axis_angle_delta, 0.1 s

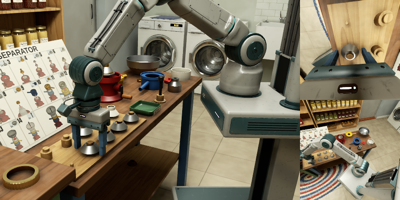R 565 284 27, 0 -1 -100, 88 -47 1, 74. Base. Camera 452 1053 451, -7 -94 -34, -100 6 3

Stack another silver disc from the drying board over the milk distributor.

position: 0.0 -0.1 0.0; rotation: -0.01 -0.12 0.99 0.5; gripper: 5.4
base: 0.0 0.0 0.0
